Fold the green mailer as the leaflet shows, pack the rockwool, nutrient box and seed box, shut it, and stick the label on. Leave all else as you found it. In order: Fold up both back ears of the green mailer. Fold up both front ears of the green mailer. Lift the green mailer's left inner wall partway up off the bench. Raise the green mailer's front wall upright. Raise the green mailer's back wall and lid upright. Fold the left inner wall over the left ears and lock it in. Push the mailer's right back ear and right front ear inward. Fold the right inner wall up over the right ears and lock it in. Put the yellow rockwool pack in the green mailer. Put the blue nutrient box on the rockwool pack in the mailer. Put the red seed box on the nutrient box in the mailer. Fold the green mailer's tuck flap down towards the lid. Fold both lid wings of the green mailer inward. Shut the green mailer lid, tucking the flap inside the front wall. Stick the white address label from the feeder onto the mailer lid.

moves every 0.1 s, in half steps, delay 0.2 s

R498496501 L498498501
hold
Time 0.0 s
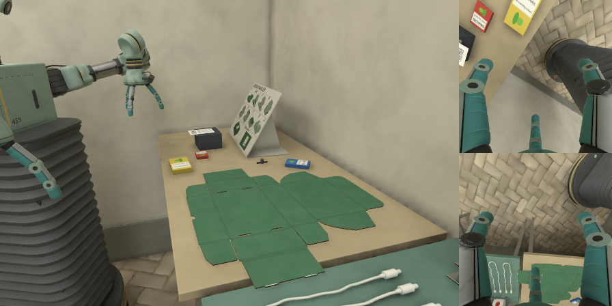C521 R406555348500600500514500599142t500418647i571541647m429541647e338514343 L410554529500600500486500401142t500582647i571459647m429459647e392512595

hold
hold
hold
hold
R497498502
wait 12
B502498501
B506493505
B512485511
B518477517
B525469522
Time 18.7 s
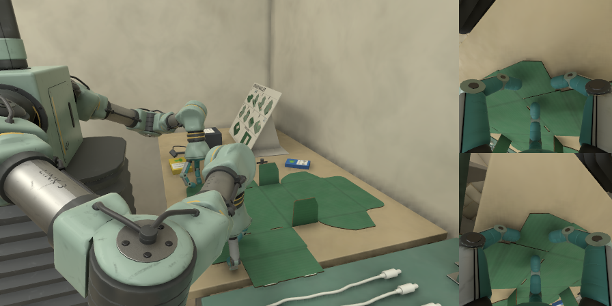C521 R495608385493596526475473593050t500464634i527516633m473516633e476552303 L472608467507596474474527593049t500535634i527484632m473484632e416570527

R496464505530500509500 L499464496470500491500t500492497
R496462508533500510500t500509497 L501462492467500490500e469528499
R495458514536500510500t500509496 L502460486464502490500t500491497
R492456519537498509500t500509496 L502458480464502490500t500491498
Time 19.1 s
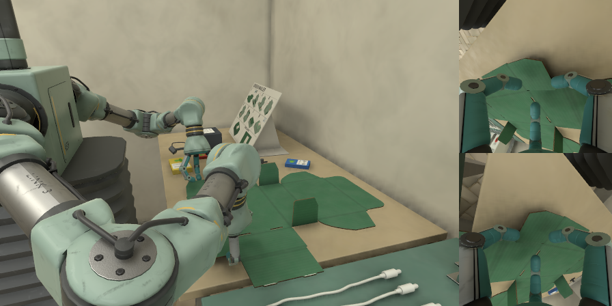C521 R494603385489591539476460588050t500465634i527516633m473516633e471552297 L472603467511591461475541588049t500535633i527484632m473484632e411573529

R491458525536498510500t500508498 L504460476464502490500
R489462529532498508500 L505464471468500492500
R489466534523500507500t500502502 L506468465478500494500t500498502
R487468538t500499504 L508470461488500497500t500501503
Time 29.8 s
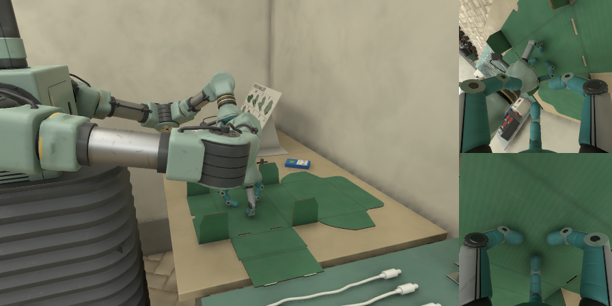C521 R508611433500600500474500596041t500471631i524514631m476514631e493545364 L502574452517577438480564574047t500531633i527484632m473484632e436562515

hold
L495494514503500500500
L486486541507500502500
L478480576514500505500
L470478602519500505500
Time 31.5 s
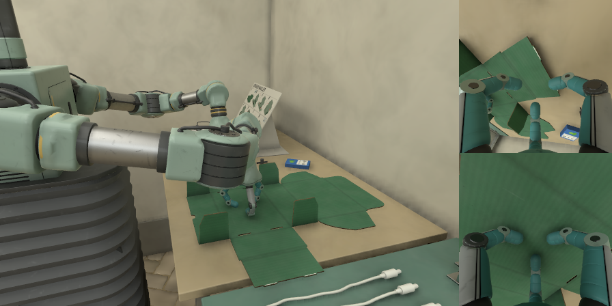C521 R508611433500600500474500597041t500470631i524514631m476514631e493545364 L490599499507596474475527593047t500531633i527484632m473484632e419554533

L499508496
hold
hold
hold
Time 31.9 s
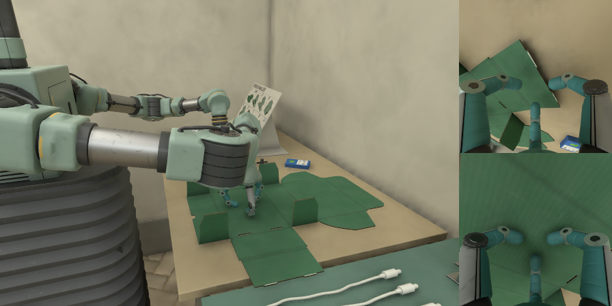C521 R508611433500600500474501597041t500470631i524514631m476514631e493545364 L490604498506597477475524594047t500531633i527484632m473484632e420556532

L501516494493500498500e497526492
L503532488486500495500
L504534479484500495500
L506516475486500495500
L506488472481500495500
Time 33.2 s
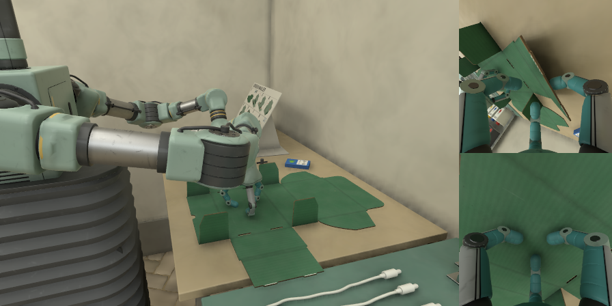C521 R508611433500600500474501597041t500470631i524514631m476514631e493545364 L493591488516581443479559578047t500532633i527484632m473484632e417562532

L518426428
L519438420
L521448416
L523460409
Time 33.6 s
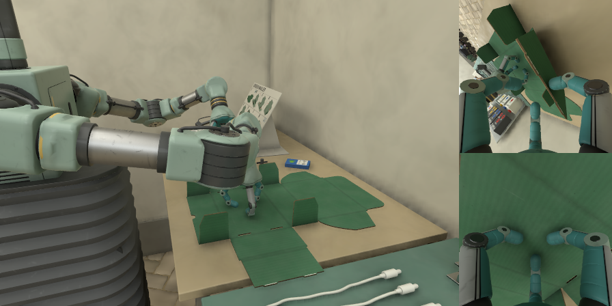C521 R508611433500600500474501597041t500470631i524514631m476514631e493545364 L496578478517577438480564574047t500532633i527484632m473484632e423559529

L525468405t500499499
L525480402
L524490408
L517496434t500499500
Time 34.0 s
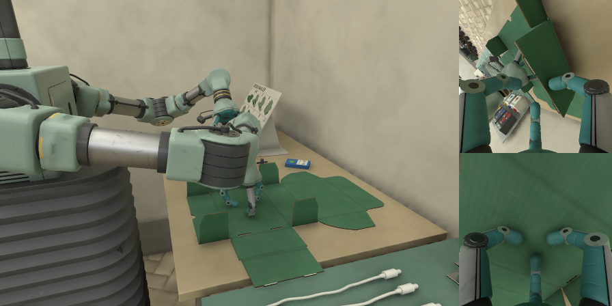C521 R508611433500600500474501597041t500470631i524514631m476514631e493545364 L500571463517577438480564574047t500531632i527484632m473484632e433557522

L507498464
L501498489
hold
hold
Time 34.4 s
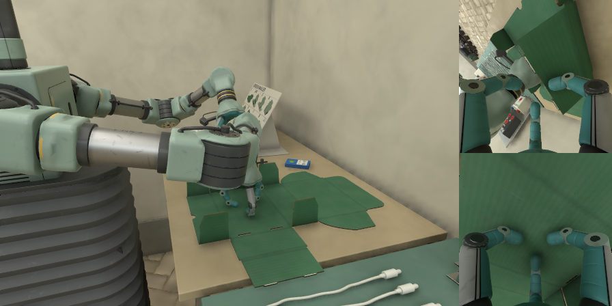C521 R508611433500600500474500596041t500470631i524514631m476514631e493545364 L503571452517577438480564574046t500531632i527484632m473484632e437558517

hold
Lt500500501
L500500500
Lt500501501
Lt500501501
hold
Lt500501501
hold
Rt500498502i503501502m497501502 L497496500t500503504i504498505m496498505
R496506498t500495506i507504506m493504506 L495482509504500502500t500510513i508495513m492495513
R496504498t500484514i517509513m483509513 L493464521510500503500t500527515i517490513m482490513
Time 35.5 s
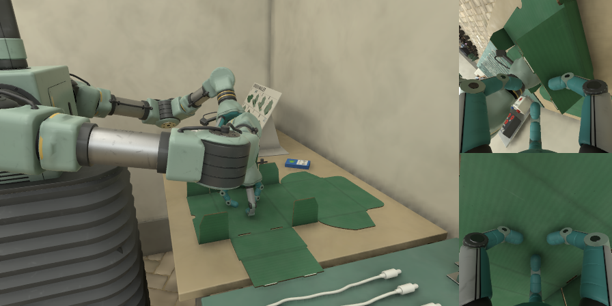C521 R508611433500600500474500596041t500470631i524514631m476514631e493545364 L503571453517577438480564574047t500531633i527484633m473484632e437558517

R498502497t500476515i520512514m480512514 L491438527519500505500t500535510i522487509m478487509e519430508
R498502494t500473511i519511511m481511511 L491420527529500508500t500531502e526402505
R498506491t500473506i518511507m482511507 L495410519536500510500t500519497e538382491
R500500490t500476502i522513505m479512504 L499416508540502512500t500507497
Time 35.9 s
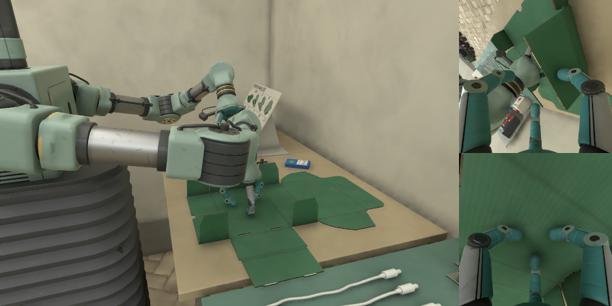C521 R507609434501600500473500596060t500463641i534519641m466519641e494544365 L501565456516581443479559578098t500562649i547473647m453472647e439548519

R503480478t500481500i521513503m480512503 L503444498540506509500t500495499
R505454464t500495499i519511502m482510502 L503474490539510508500t500489500
R506422449502502503500t500504501i511506500m490505500 L500500487541514507500t500490501
R503394439508506507500t500506502i495497500m505496500 L499508486542518508500
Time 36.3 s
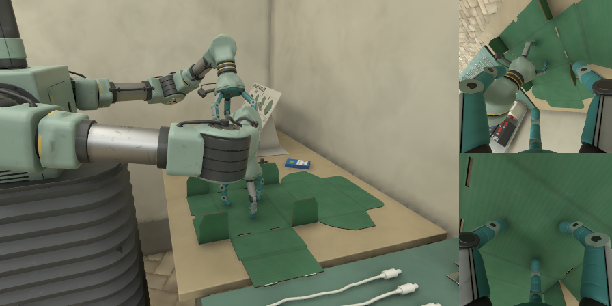C521 R508607432500600500474500596110t500437645i554532647m445532647e494541362 L501553459510592463478539589112t500570646i553469647m447469647e445530515

R495388425522518521500t500505501i490494499m510494499 L501514479547522509500t500497500
R484392414535530536500i491494499m510494499 L505522468549526508500
R475408413547540547500t500501500 L515536445539530505500
R468424416552546551500i498498500 L523550422524532502500
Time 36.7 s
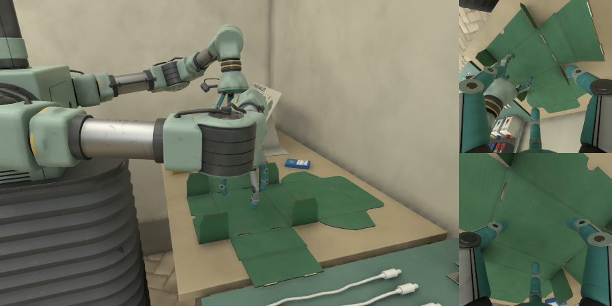C521 R508590422494600507479492598102t500443646i552530647m448530647e495535346 L502555457502599486487514598107t500562647i553469647m447469647e450518506

R464436424553546552500i499499500 L530562408510534500500
R460444429553546552500 L529568407502534499500
R455456439553546552500 L525580418499532498500
R449474448553546552500 L518590432499530498500
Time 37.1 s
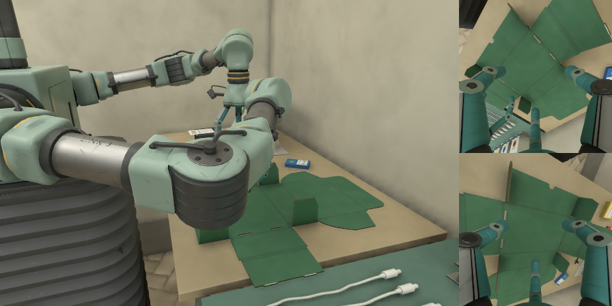C521 R503577409472587540511461592097t500444646i549528646m451528646e488544321 L506564445500600500505500600106t500561646i553469647m447469647e458520492

R441500463555546554500 L512602453499524498500
R434526478553544552500 L507604469500518500500
R433554492549542550500 L503598485499510498500
R436574499542536544500 L499586493499506498500
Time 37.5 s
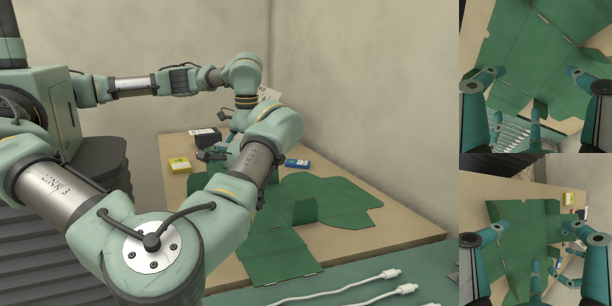C521 R494573401465559572548445568097t500444646i549528646m451528646e472560302 L509580433500600500522500598106t500561646i553469647m447469647e461530484

R454584503529526531500 L498574497499504498500
R471586505518516516500 L497562500e499550488
R486574508 L498550501e499542488
R493560508 L498538501
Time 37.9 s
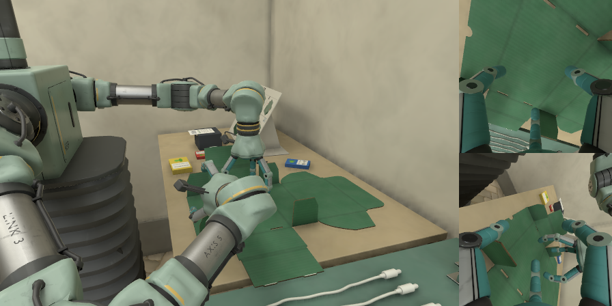C521 R485584401470533590572446544097t500444646i549528646m451528646e456574295 L510594432500600500526500597106t500561646i553469647m447469647e461539482

R496536505 L497522502
L496510501
hold
hold
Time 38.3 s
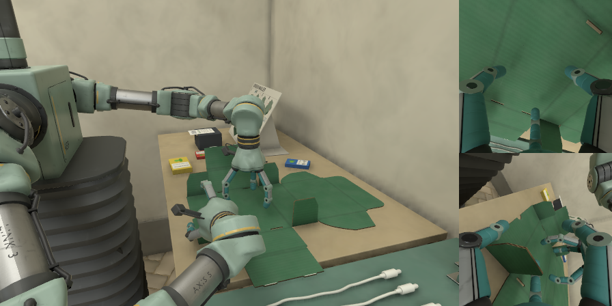C521 R484594402472530591574446541097t500444646i549528646m451528646e454578296 L510601431500600500526500597106t500561646i553469647m447469647e460543482

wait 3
L497496502
R497498502 L495496504
hold
L497496502
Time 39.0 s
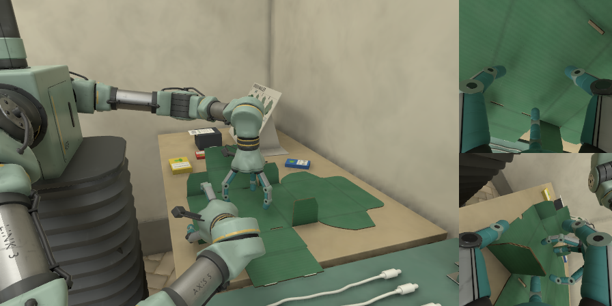C521 R484594402472530591574446541097t500444646i549528646m451528646e454578296 L510601432500600500526500597106t500561646i553469647m447469647e460543482

hold
hold
R500496500 L497510500
L499522498
R500498497498498501500 L499532498
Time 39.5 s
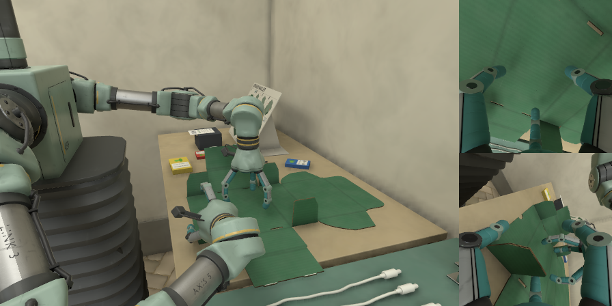C521 R484595402472530591574446541097t500444646i549528646m451528646e454578296 L510601432500600500526500597106t500561646i553469647m447469647e460544482

R500498497 L499530498
R502498499 L499524498
R503496500 L497520500
R502496503 L498514501
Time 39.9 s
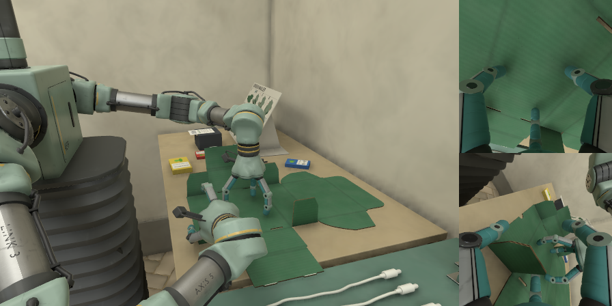C521 R485595401471531590574447542097t500444646i549528646m451528646e454577296 L510607431500600500526500597106t500561646i553469647m447469647e460547481

R504498502 L497514502
R505500504 Lm499500500
R508498504
R511490504 Lm499500500
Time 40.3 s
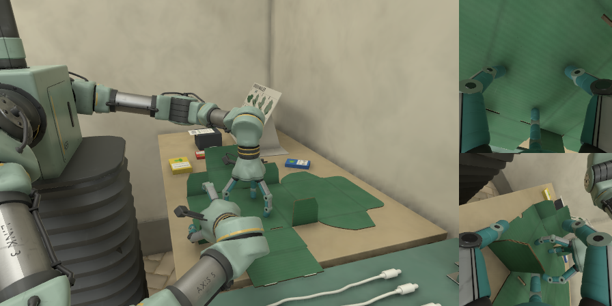C521 R485594402471531590574447542097t500444646i549528646m451528646e455577297 L510607431500600499526501597107t500561646i553469646m447469647e459548481

R515482506
R521472507502502499500
R525468509503504500500
R530464509506504501500
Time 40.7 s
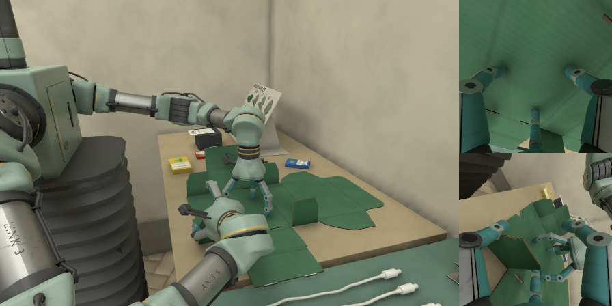C521 R488592402471531591574447542097t500443646i549528646m451528646e457577298 L510607431500600499526501597107t500561646i553469646m447469646e459548481

R537464512
R543464512506502501500t500503501 Lm498500500
R548466513506504501500t500505501 Lt500501500
R551472514508506501500t500506501 Lt500501501
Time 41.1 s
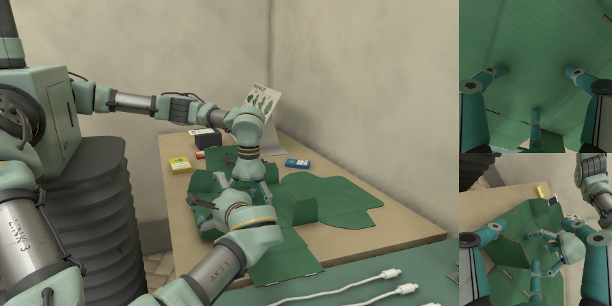C521 R493587404472528592575447539099t500440646i549528646m451528646e460576301 L510607431500600499526501597107t500562646i552469646m446470646e460548481

R554476514510506500500t500507500
R554482514510506500500 Li502501501m500499501
R557488514508506501500t500506500
R555496515507504502500 Lm501499501
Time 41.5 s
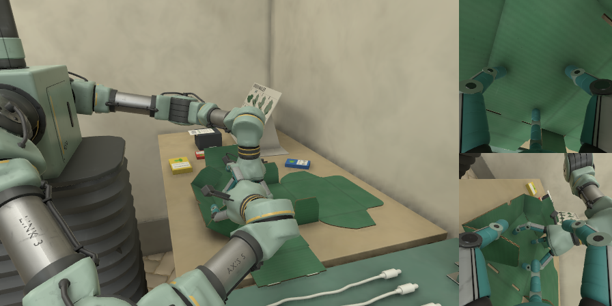C521 R502582406474523594577446534097t500444646i549528646m451528646e464576305 L510607431500600499526501597107t500562647i552469646m445470646e460547480

R553502517505502504500 Li503500500
R549508515505500504500 Lm501498500
R547512514504500505500t500501500
R540514512 Lt500500499i503500500m501498500
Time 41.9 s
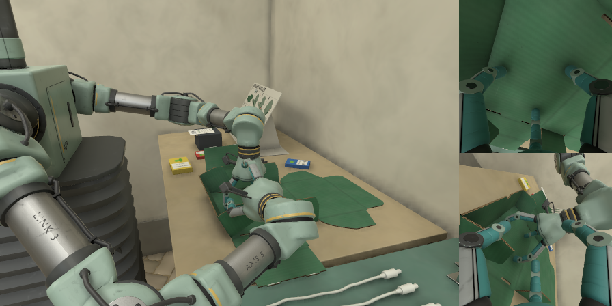C521 R511582408475519595579447531095t500447647i549528646m451528646e468576311 L510607431500600499526501597107t500562647i552469646m446470647e460547481

R530512509t500499500
R518508506t500498500 Li504501501
Rt500497500 Lm501499500
L494512502503500500500
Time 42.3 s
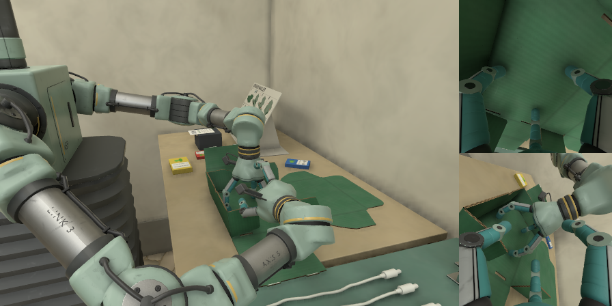C521 R517584409475518595580449531095t500447647i549528646m451528646e472576316 L510607431500600499526501597107t500562646i553469646m446469647e460548481

Rt500497500
Rt500497500
Rt500496500 L494508502m502499501
L495486504
Rt500496500 L495458506
L497422510
